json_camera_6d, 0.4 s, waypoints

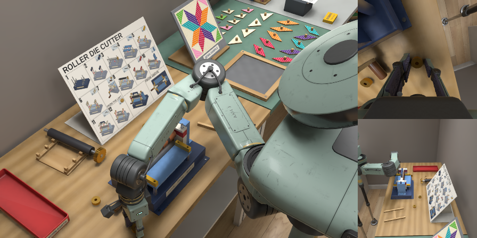R -121 304 1135, 0 73 69, 49 60 -63, 36. Base. Camera 1022, 1 -73 -68
{"arm": {"position": [-0.121, 0.304, 1.135], "rotation": [0.872, -0.335, 0.358, 0.490, 0.601, -0.631], "gripper": 0.036}, "base": [0.000, 0.000, 0.000]}

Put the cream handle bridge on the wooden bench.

{"arm": {"position": [-0.121, 0.295, 1.126], "rotation": [0.871, -0.336, 0.358, 0.491, 0.601, -0.630], "gripper": 0.036}, "base": [0.000, 0.000, 0.000]}
